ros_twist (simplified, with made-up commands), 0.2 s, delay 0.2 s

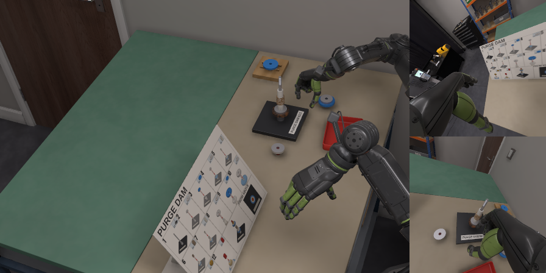R 340 -467 174, 26 12 -96, 44 -90 0, 29, tips 15 15 125, 15 75 126, 6 44 74, -10 40 66, -21 39 60. L 525 75 364, 0 0 -100, -100 0 0, 96, tips 15 12 123, 21 -106 124, 4 -106 125, -13 -107 122, -28 -104 102. Base. Camera 838 887 1459, -8 -71 -70, -97 21 -10

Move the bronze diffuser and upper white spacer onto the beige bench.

right_twist: {linear: {x: 0.006, y: -0.186, z: -0.065}, angular: {x: 0.11, y: -0.39, z: -0.48}}
right_gripper: {position: 0.022}
right_thumb: {thumb_x: 0.000, thumb_y: 0.015, thumb_z: -0.002}
right_index: {index_x: 0.000, index_y: 0.005, index_z: -0.001}
right_middle: {middle_x: 0.000, middle_y: 0.000, middle_z: 0.000}
right_ring: {ring_x: 0.000, ring_y: 0.000, ring_z: 0.000}
right_little: {little_x: 0.000, little_y: 0.000, little_z: 0.000}
left_twist: {linear: {x: 0.000, y: 0.000, z: 0.000}, angular: {x: 0.00, y: 0.00, z: 0.00}}
left_gripper: {position: 0.096}
left_thumb: {thumb_x: 0.000, thumb_y: 0.000, thumb_z: 0.000}
left_index: {index_x: 0.000, index_y: 0.000, index_z: 0.000}
left_middle: {middle_x: 0.000, middle_y: 0.000, middle_z: 0.000}
left_ring: {ring_x: 0.000, ring_y: 0.000, ring_z: 0.000}
left_little: {little_x: 0.000, little_y: 0.000, little_z: 0.000}
cmd_vel: {linear: {x: 0.000, y: 0.000}, angular: {z: 0.00}}
